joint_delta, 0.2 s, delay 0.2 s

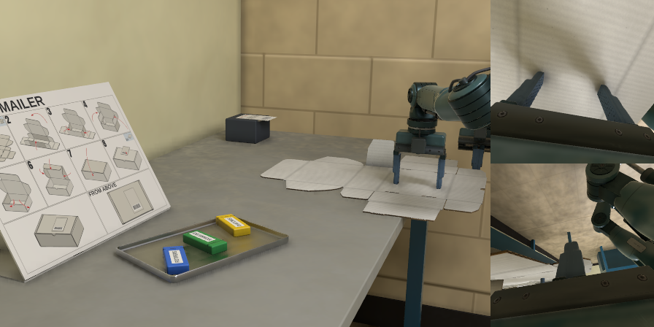R joints 37 81 -95 109 -50 25 -106, 249 -270 -7, 8 66 -75, -99 10 -1, 0. L joints 52 8 -82 83 -128 87 158, 396 -27 15, 1 0 -100, -100 9 -1, 89. Torso joints 404. Base. Camera 374 1491 416, 28 -93 -24, -96 -29 0

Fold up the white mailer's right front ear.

R519490475503488486515501 L495500496493496493497501 B500500500
